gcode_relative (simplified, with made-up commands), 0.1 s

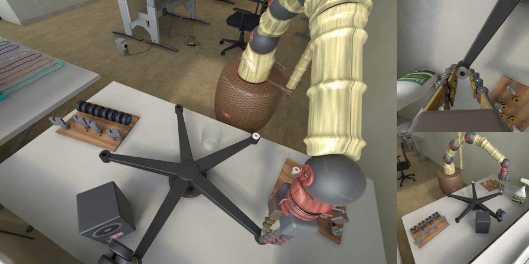R 631 454 149, 8 6 -99, -81 -58 -10, 26. Base. Camera 851 361 679, -48 -41 -78, -70 71 6

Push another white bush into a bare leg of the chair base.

G91 G1 X1.2 Y0.6 Z-1.4 A-1.2 B1.5 C0.0 S0.0
